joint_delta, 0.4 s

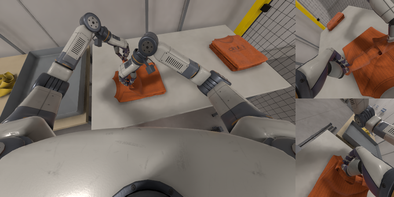R joints 59 13 -61 100 80 -80 -29, 423 98 961, -1 2 -100, -25 97 2, 0, tips 15 44 121, 18 60 125, 4 57 125, -12 52 122, -28 54 109. L joints 58 31 -43 78 83 -82 -43, 615 146 961, 0 -2 -100, -25 97 -2, 0, tips 15 -36 124, 22 -51 126, 1 -51 126, -13 -47 122, -28 -49 110. Torso joints 702. Base. Head 0 63. Camera 113 0 1393, 45 0 -89, 0 -100 0

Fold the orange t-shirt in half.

R470480470476461535487500t504524488i501481492m500490495r500499500l500500500 L459519505494501523458500t505464482i496521490m503511494r500500500l500500500 E500499
